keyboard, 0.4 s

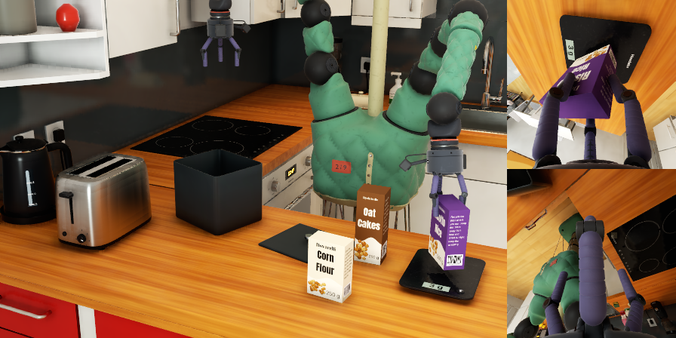R -105 373 2148, 0 100 0, -90 0 44, 102. L 456 605 1474, 3 95 -30, -11 30 95, 59. Camera 770, 0 32 95, 100 0 0

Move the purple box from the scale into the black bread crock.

L> a2 r6 w1 e1 x10
